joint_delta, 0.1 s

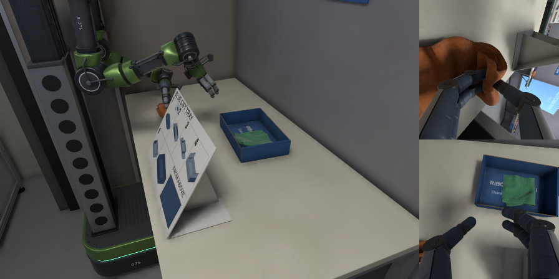R joints 15 -12 123 44 -99 66, 462 -224 201, 50 0 -87, 16 -98 9, 42, tips 0 -30 145, 12 29 147, -12 29 146. L joints -4 -11 77 90 -97 66, 304 -14 64, -14 -79 -60, -10 -59 80, 4, tips 0 10 145, 12 -11 146, -12 -11 146. Torso joints 748. Base. Camera 156 -1223 625, 24 81 -53, 95 -30 -4

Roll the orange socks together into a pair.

R500500500500500500501t500500500i500500500m500501500 L498508465515502474496t500489495i500508497m500509497 B500500500
